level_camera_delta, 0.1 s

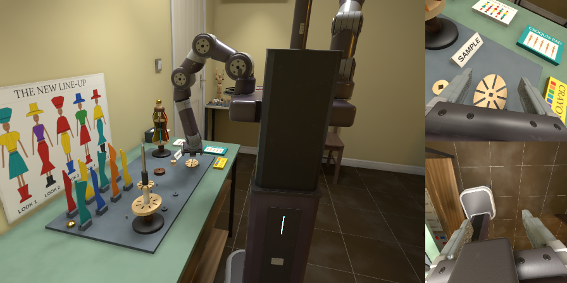R 602 271 1254, 0 100 0, 100 0 -10, 94. L -97 547 1276, -8 65 76, 99 -1 11, 85. Base. Camera 621, 1 35 94, 100 -2 0

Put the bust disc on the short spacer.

R500500500 L500503501500500500500 B500500500
